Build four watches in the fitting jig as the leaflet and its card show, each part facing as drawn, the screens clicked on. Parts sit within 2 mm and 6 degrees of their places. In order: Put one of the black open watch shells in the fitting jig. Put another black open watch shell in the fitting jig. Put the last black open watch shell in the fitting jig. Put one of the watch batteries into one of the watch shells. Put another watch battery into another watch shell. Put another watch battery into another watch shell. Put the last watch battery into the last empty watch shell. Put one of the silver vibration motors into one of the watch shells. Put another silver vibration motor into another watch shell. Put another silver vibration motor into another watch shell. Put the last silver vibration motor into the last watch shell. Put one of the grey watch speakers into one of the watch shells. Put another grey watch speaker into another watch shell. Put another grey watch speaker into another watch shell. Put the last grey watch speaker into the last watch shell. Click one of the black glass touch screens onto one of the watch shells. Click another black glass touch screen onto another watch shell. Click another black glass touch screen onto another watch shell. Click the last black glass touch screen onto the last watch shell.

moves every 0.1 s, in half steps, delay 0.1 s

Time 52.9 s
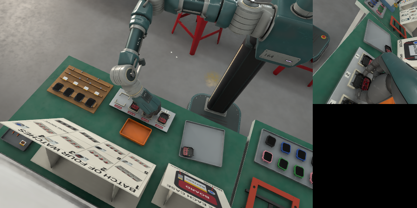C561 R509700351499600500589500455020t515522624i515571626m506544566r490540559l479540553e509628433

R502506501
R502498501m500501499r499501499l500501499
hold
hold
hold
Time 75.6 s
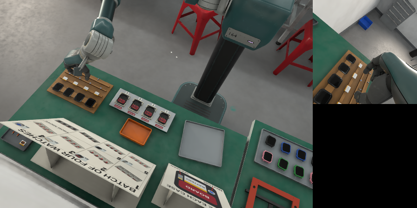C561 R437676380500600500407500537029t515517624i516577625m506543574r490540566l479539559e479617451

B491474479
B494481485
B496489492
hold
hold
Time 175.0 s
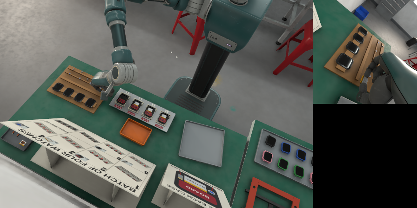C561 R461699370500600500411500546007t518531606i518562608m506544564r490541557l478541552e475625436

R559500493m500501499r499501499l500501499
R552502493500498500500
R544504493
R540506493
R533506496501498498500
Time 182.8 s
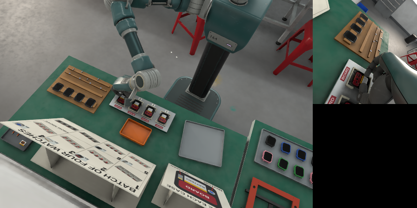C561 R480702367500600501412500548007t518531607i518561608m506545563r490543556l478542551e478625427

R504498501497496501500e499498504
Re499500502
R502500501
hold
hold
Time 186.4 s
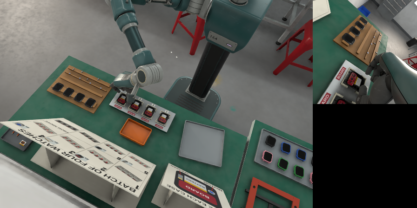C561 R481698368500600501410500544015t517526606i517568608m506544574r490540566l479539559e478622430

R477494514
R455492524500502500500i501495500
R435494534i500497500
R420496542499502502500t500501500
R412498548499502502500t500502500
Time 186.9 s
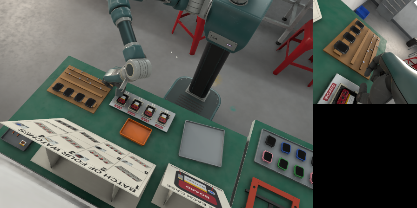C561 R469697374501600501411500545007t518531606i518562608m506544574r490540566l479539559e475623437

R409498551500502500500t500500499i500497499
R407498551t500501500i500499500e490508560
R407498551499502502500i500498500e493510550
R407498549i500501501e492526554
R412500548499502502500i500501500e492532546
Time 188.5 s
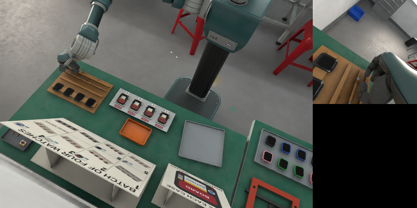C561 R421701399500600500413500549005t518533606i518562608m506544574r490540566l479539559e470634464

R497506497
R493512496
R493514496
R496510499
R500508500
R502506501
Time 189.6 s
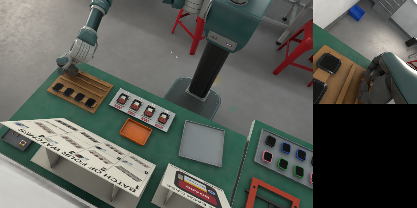C561 R419705398500600500413500549003t518534606i518560608m506544574r490540566l479539559e470635461

Ri501495500
Ri500495500
Ri500495500
Rt500502500
Rt500499499i500499499
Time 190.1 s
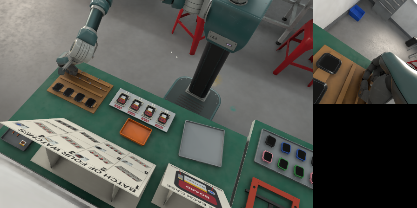C561 R419705398500600500413500549000t518537607i519553608m506544574r490540566l479539559e470635461

Rt500500498i500499498m500500497r500500498l500500498
Rt500503498i500497498r500500497
Rm500500497r500500497l500500497
Rm500500497r500500497
Ri501497499r500501498l500501498
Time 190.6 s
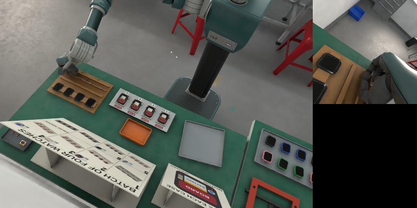C561 R419705398500600500413500549000t517537606i519553608m506544571r490540563l478539557e470635461

R504496499t501502499
R514484496m500500499r500501499
R527470487
R551468476
R574476464
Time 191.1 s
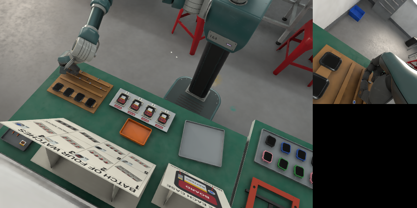C561 R423701396500600500413500549000t518537606i520553608m507544568r490541561l478540555e470634461

R591488457
R598494453
R601498452e504488455
R601500452e506486447
R601500452
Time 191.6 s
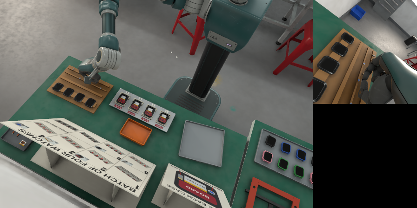C561 R447699384499600500413500549000t518537606i520553608m507544568r490541561l478540555e470631453

R603500452
R603500452
R601498452
R601498452e523492426
R601500452e533476420
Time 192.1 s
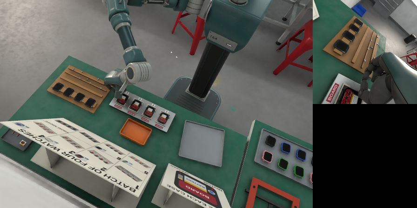C561 R474699371499600500413499549000t518537606i520553608m507544568r490541561l478540555e474630436

R596498454e536476423
R591498457501500498500e539480428
R586500460e545478430
R581500462e542486438
R573498466e538498445
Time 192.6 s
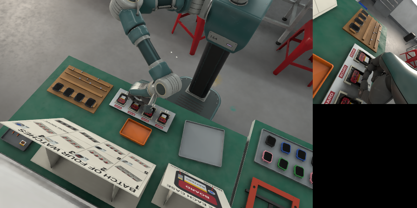C561 R499699359499600500413500549000t518537606i520553608m507544568r490541561l478540555e485624416

R568500469e541492450
R563500471e546482452
R559500472e542488459
R551502476
R546504479
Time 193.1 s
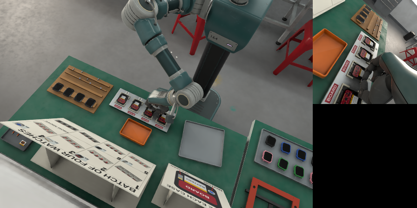C561 R516699351500600500413500549000t518537606i520553608m507544568r490541561l478540555e496620402

R541504483
R534506485
R529506488
R524506491
R517504493
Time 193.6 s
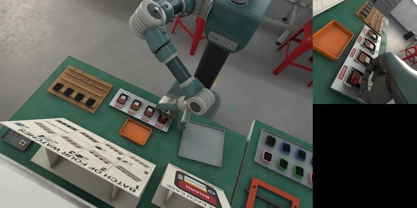C561 R525701347500600500413500549000t518537606i520553608m507544568r490541561l478540555e503623395

R512504495
R509502499
hold
hold
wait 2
R502498501503500499500
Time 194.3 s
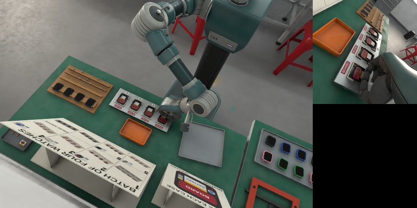C561 R527702346500600500413500549000t518537606i520553608m507544568r490541561l478540555e505624393

R501500503
R501502503
hold
R502500501
R502500501
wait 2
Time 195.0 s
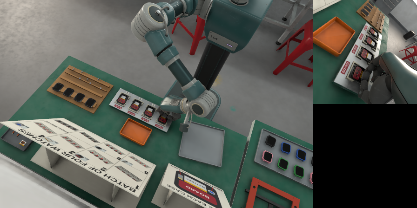C561 R527702346500600501413500549000t518537606i520553608m507544568r490541561l478540555e505624394

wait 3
Rt500501500i500498499
Rt500500499i500499500
R502498501t500499500i500501500
R502494501t500498500i500502500
R503486503t500499500i500501500
R506476506t500495500i499508500m500500503r500500502l500500502
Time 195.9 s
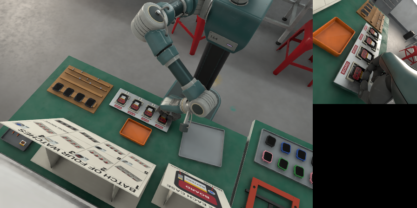C561 R526702346500600501413500549000t518536606i520553608m507544568r490541561l478540555e505624394

R506478508m500500504l501499503
R505488506t500498500m500500504r500500502
Rm500500503r500500502l501499502
Rr500500502
Rr500500502l500500501
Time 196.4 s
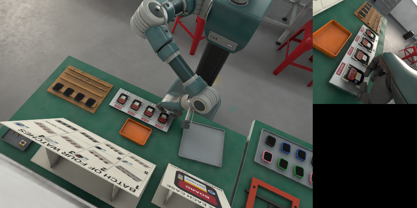C561 R527698347501600501413500549005t518533606i519561608m507544574r490541564l479539559e504621395

R492498504l500500501
R477494512r500499501
R455494524
R433496534
R417496543
R408496547
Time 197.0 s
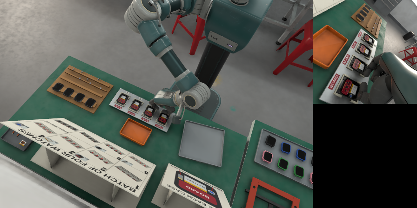C561 R518697352501600501413500549005t518533606i519561608m507544574r490540566l479539560e497620401

R403498549499500502500e448490572
R403500549
R405498548
R403498549
R403498549
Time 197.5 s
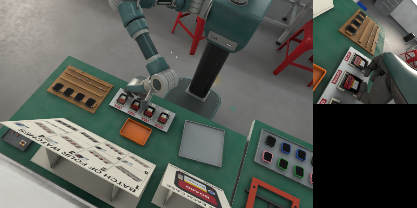C561 R491697365501600501413500549005t518533606i519561608m507544574r490540566l479539560e483619421

R403498549
R404498548e476504570
R404498548e481504567
R405498550499500502500e481514567
R405498550e479534569
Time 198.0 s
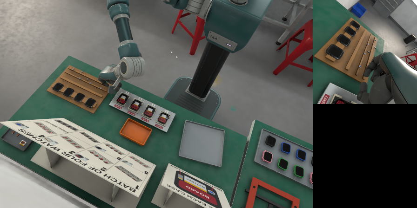C561 R464697377501600501413501549005t518533606i519561608m507544574r490540566l479539560e475620441

R408500547
R415504543e488534553
R430508535e491530541
R445512529e494524525
R459514523
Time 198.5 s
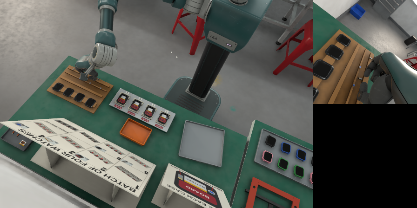C561 R440698389501600500413501549005t518533606i519561608m507544574r490540566l479539560e471628456

R474514517
R486510510499500502500
hold
R500498500
hold
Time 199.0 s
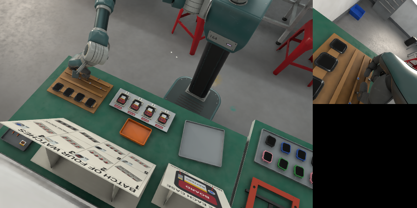C561 R433701393500600500413500549005t518533606i519561608m507544574r490540566l479539560e470630459

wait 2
R499506497
R493512496e497516495
R493514496e497518495
R496512499e498516499
R500508500
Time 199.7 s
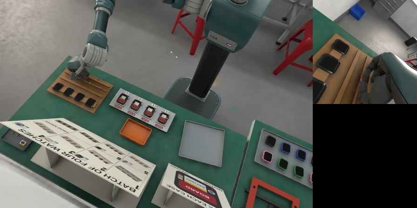C561 R431704392500600501413500549005t518533606i519561608m507544574r490540566l479539560e470633458

R502506501
hold
hold
Rt500502500i500497499
Rt500505500i500494499
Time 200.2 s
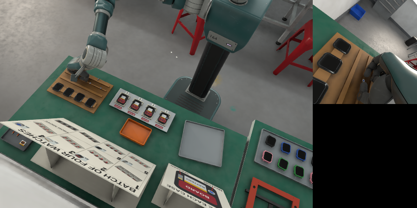C561 R431705392500600500413500549005t518533606i519561608m507544574r490540566l479539560e470634457

Ri500495500
Ri501495500
Ri501495500
Rt500501500
Rt500497500i499500500
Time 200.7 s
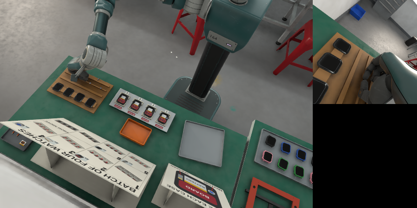C561 R431705392500600500413500549000t518537606i519554608m507544574r490540566l479539560e470634458

Rt500500499i500499499m500500499r500500499l500500499
Rt500502499i500497499m500500497r500500497l500500498
Rl501500497
Rm500500497r500500497
Rm500500497r500501498l500501498
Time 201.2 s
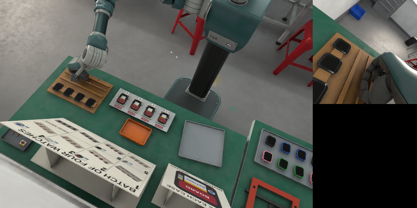C561 R431705392500600500413500549000t518536606i519552608m507544571r490540563l479539557e470634458

hold
R504496501r500501499l500501499
R511486497
R524472489
R549470477
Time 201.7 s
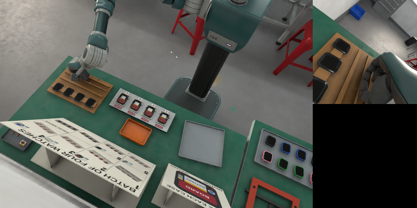C561 R432703391500600500413500549000t518536606i519552608m507544568r490541561l479540555e470634458

R571476468
R586486460t500503499
R591494455
R596500454i501497498
R596500454e510492442
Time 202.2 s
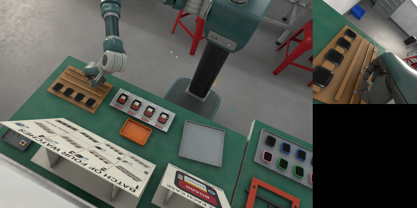C561 R453699381500600500413500549000t517537607i519552609m507544568r490541561l479540555e471631450

R596498454e513490437
R593498456e515494438
R591500457e516498440
R586500460e521494438
R581500462500498500500e528480437
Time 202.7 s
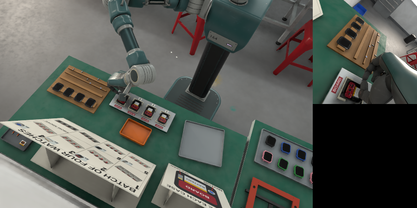C561 R477699369500600500413500549000t517537607i519552608m507544568r490541561l479540555e475629433

R576498465e531476441
R571498468
R564498470e531488449
R559500472e534480452
R556500475e533486456
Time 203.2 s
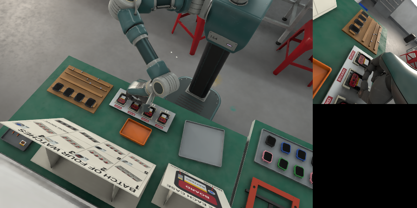C561 R496699360499600500412499548000t517537607i519552608m507544568r490541561l479540555e483625417

R549502477
R544504480
R536506484
R533506487499500497500
R529504488
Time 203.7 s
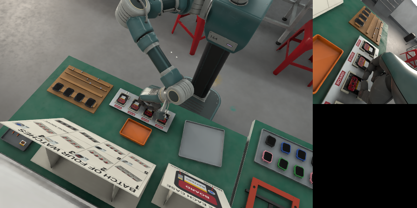C561 R507701355499600500412499548000t517537607i519552608m507544568r490541561l479540555e490624407

R522504490
R517504493
R512504495
R507502498
hold
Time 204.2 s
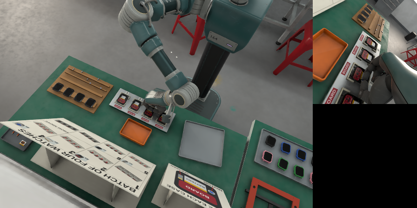C561 R512702353500600500412500548000t517537607i519552608m507544568r490541561l479540555e493625404

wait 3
R502498501502500501500
hold
R502502501
hold
R502502501
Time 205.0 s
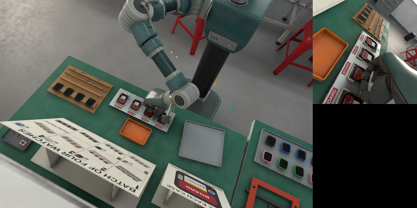C561 R512702353500600501412500548000t517537607i519552608m507544568r490541561l479540555e493625403

hold
hold
hold
hold
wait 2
R504498501499500502500
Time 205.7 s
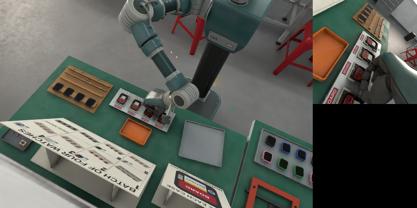C561 R512702353500600501412500548000t517537607i519552608m507544568r490541561l479540555e493625403

R504498501497500501500
R504500501497500501500
hold
hold
hold
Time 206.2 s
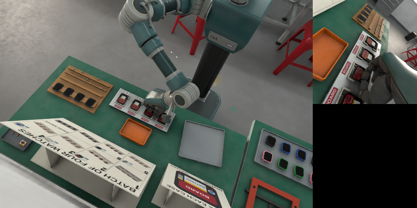C561 R512702353500600499412500548000t517537607i519552608m507544568r490541561l479540555e493625403

hold
hold
hold
Rt501502499i500499499
Rt500499500i500499500
Ri500501500
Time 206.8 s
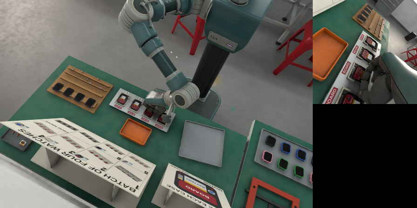C561 R512702353500600499412500548000t518537607i519552608m507544568r490541561l479540555e493625403

Rt500498500i500502500
hold
hold
R502496501
R502492501
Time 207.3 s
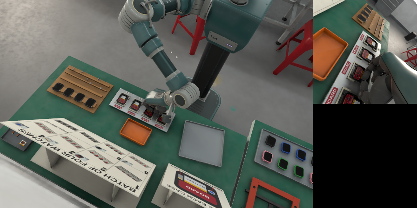C561 R512702353500600499412500548000t518535606i519554608m507544568r490541561l479540555e493625403

R503486503t500494501i499507500m500500501r500500501l500500501e504484501
R506478506t500496500m500500503r500500502l500500502e510466503
R508478509t500499500m500500504r500499503e509466505
R505486506m500500504r500499503l500500502
R502496501r500500502
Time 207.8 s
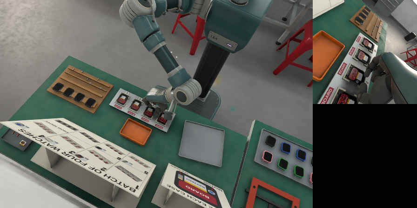C561 R513698354499600499412500548006t518532607i518561608m507544572r490540564l479540557e495619404

Rr500500502
Rl500499501
Rm499500501
R499498502
R487496508i500500499l501500501
R469494518
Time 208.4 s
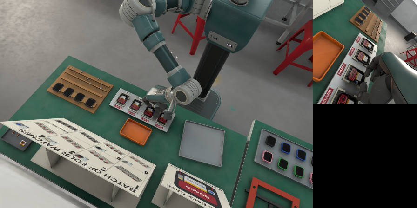C561 R512698354500600499412500548005t518532607i518561608m506544574r490540566l478539559e495619404

R447494528
R430496537
R417496543
R412498546
R410498545e464500568
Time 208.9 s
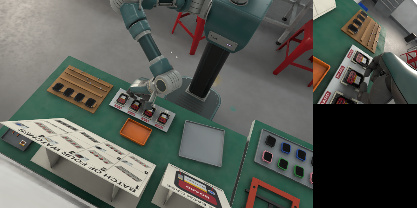C561 R494697363500600499412500548005t518532607i518561608m506544574r490540566l479539560e486618417

R410498545e470496568
R410498547
R410498547
R410498547
R412498546e478522564
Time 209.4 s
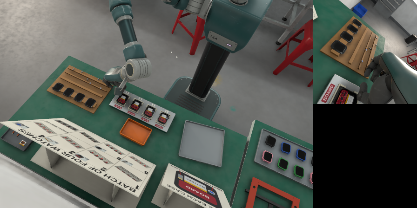C561 R469697375500600499412501548005t518532607i518561608m506544574r490540566l479539560e477619436

R420502542e480532559
R427506538
R442512530
R455514524e492522525
R469514518e493526517
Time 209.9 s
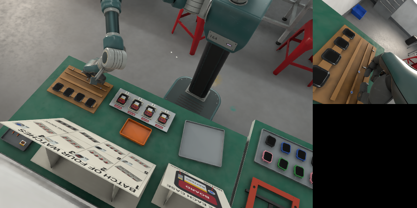C561 R449699385500600499412501548005t518532607i518561608m506544574r490540566l479539560e472624451

R479512512501502503500e495522511
R492506506e496516505
Re499506504
hold
hold
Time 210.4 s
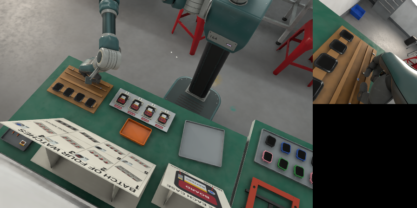C561 R445701387500600500413500549005t518532607i518561608m506544574r490540566l479539560e471629454

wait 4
R504498499
hold
hold
hold
R496506499
R493512496
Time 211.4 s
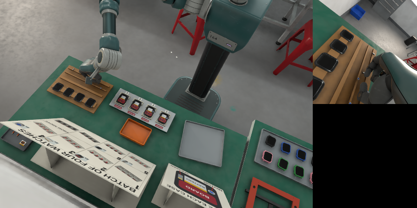C561 R445701387500600500413500549005t518532607i518561608m506544574r490540566l479539560e471629453

R493514496
R497512497
R500508500
R502506501
hold
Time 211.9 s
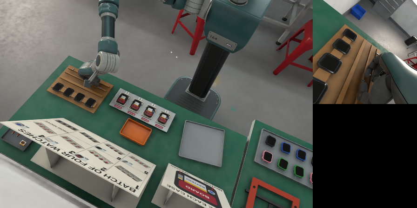C561 R443705386500600500413500549005t518532607i518561608m506544574r490540566l479539560e471630452

hold
Rt500503499i500498500
Rt500505499i500495500
Rt500504500
Ri500495500
Rt500501500i501495500
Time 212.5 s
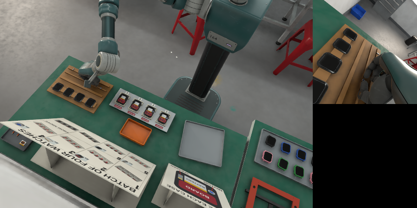C561 R443705386500600500413500549000t518536606i518558608m506544574r490540566l479539560e471630452

Rt500501500i501495500
Rt500502500i501496500
Rt500498500i500499500
Rt500501498i500498498m500500499r500500498l500500499
Rm501500497r500500497l500500497
